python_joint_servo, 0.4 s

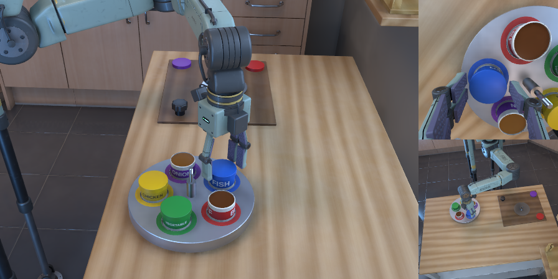R joints -13 101 87 99 -101 -91 -26, 634 -312 70, 0 0 -100, -87 -49 0, 63. Torso joints 617. Camera 478 -1016 659, 15 79 -59, 99 -17 1
arm.servo_j([-0.229, 1.755, 1.523, 1.733, -1.762, -1.584, -0.452])
arm.gripper.move(0.063)
torso.move(0.617)

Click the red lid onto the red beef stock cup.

arm.servo_j([-0.245, 1.772, 1.493, 1.730, -1.782, -1.613, -0.438])
arm.gripper.move(0.067)
